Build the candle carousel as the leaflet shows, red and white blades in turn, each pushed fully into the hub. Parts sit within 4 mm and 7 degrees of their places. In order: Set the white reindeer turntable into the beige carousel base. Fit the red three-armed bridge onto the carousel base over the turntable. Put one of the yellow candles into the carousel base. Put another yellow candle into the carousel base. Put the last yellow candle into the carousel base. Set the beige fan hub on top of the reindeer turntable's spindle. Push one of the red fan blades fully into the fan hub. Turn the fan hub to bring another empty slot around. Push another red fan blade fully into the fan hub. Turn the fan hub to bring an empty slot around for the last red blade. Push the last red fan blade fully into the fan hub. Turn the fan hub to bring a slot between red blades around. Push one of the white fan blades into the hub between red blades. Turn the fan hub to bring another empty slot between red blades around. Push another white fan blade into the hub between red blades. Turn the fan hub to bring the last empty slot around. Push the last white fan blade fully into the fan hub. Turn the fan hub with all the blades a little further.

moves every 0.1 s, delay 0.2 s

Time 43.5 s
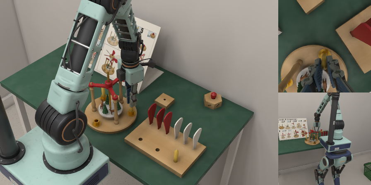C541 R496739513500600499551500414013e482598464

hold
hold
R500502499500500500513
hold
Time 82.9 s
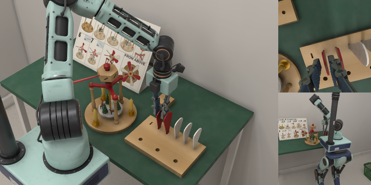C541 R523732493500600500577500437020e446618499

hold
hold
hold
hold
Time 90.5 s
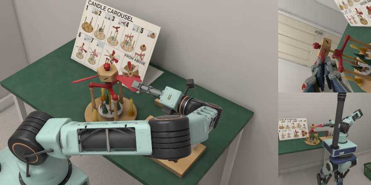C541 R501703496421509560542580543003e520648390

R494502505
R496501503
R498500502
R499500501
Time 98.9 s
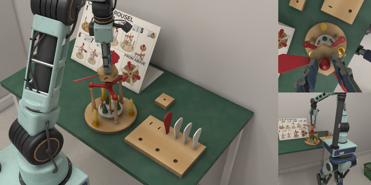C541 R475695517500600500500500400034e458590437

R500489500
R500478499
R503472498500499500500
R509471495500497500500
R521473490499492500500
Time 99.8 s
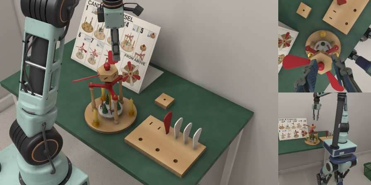C541 R491677508500600501521501402034e455588430

R546514477499482500500e519503495
R542524479500482499500e520505497
R538532481500482499500e521507499
R536537481499482499500
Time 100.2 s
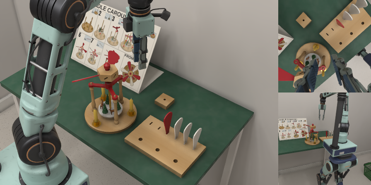C541 R508683499499600500543501410034e463589428

R535538482500482499500
R532539483500482499500
R529541485500484499500
R522543489500487499500
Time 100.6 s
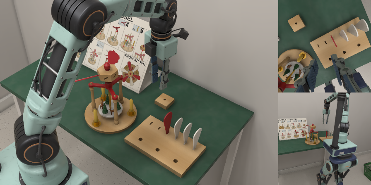C541 R523700491499600500567500425034e474594428

R514542492500491499500
R506535496500495499500
R502526499
R501514500
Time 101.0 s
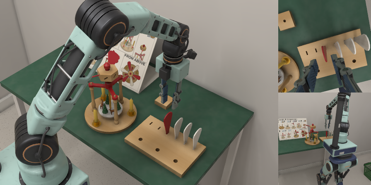C541 R530717487499600500577500436034e484600429

hold
hold
hold
R499506500500499500486
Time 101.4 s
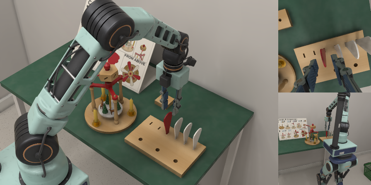C541 R531721487500600500577500436034e486601430

R499513499
R499519499e510507501
R499521499
R500519499
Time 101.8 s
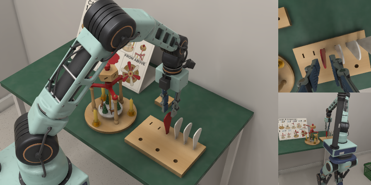C541 R530726487500600500578500437020e488603431

R500515500
R500508500
hold
hold
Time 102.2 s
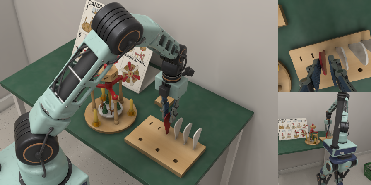C541 R530733487500600500578500437020e491605432

R500500500
R500500500500500500480
hold
hold
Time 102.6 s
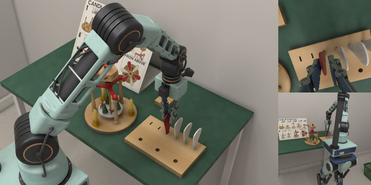C541 R530733487500600500578500437013e491605432

hold
hold
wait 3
R500492500
R500483500
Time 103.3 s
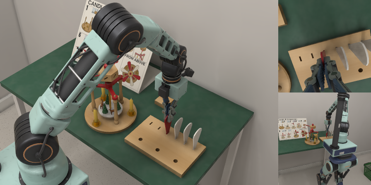C541 R530732487500600500578500437003e491605432

R499479500502499502500
R499480500505498504500
R499480499509496506500
R498477499512495508500
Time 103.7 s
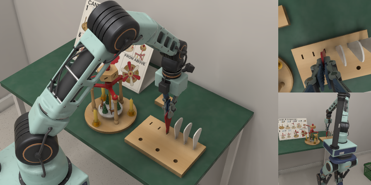C541 R530725487498600502578502438003e488602428

R499474498513494510500
R500473497514494511500
R502474496514494511500
R504475495514494510500
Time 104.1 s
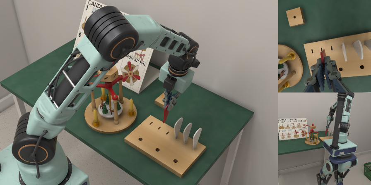C541 R529715486486597519581523446003e489601415

R507479494514493510500
R509483492514493510500e522520471
R512487491515494511500e524525471
R512490490515494511500e525529475
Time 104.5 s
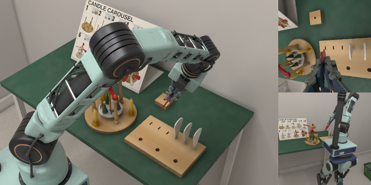C541 R532703484467586539580547463003e495606403

R510494492514494510500
R508497493514494510500
R503500495514494510500
R497502498515494510500
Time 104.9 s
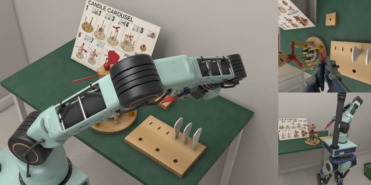C541 R536700480451570552574565483003e505619394

R488502503514494510500
R481502506514494510500
R473501510514494510500
R467502513514494510500
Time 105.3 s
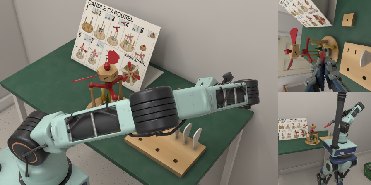C541 R533700480439552560566575502003e513632388

R464502515514494510500
R463502516514494510500
R465502515513494509500
R468501514511495508500
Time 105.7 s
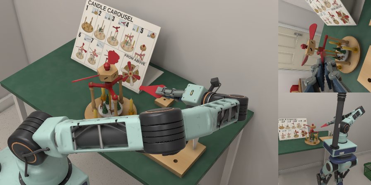C541 R516701487426525562551582528003e517643385

R475502513507497505500
R482502510503498502500
R491501506
R497500502500500500500
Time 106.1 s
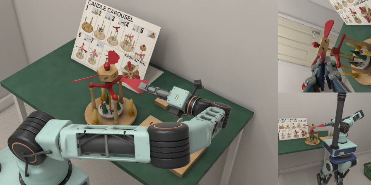C541 R506702492421512560542582540003e520651386

hold
hold
R499499501500501501500e500504497
R497499503
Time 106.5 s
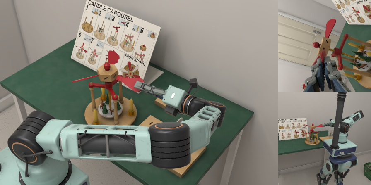C541 R504702493421511560542582540003e520651386

R495500504
R494501505
R494501505
R493501505
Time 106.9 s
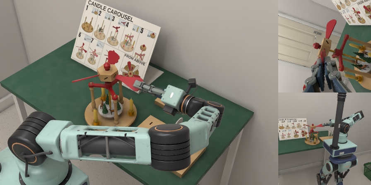C541 R503702495421511561542582540003e520652386

R492504505502500502500
R493506506503500504500
R495505505
R496502503
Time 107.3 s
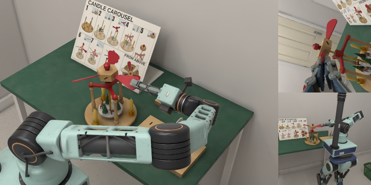C541 R499703497421508561540582541003e521655386

R497500501
hold
hold
R499500501500500500530
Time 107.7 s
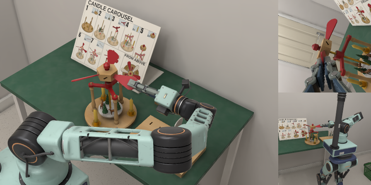C541 R498704498421506561539582542003e521655387

hold
hold
hold
hold
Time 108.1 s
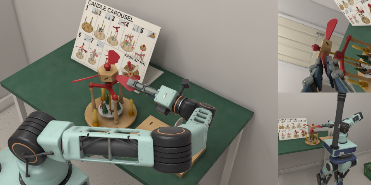C541 R498704498421506561539582542023e521656387

hold
hold
hold
R508499494500500500504
R517498487
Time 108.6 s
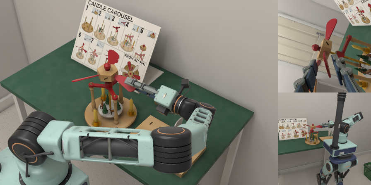C541 R498704498421506561539582542036e521656387

R524497481499500499500
R527495478498500498500
R526490477496499495500
R524484477494499491500
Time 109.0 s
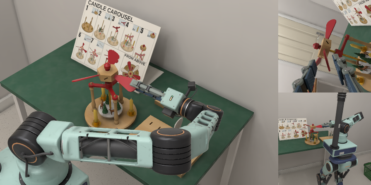C541 R506703492421508561540582541040e520654384

R519478480492499487500
R514474482491499485500
R509471485490498485500
R506470489490498486500
